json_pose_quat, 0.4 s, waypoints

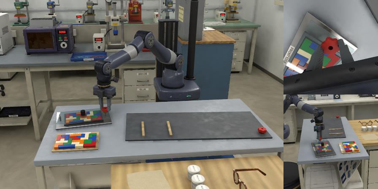R 503 -457 61, 0 0 -100, 50 86 0, 34. Base. Camera 1924 -412 716, -92 10 -38, 11 99 0
{"arm": {"position": [0.503, -0.457, 0.061], "rotation": [0.001, 0.261, 0.965, 0.000], "gripper": 0.034}, "base": [0.000, 0.000, 0.000]}

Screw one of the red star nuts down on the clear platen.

{"arm": {"gripper": 0.045}}
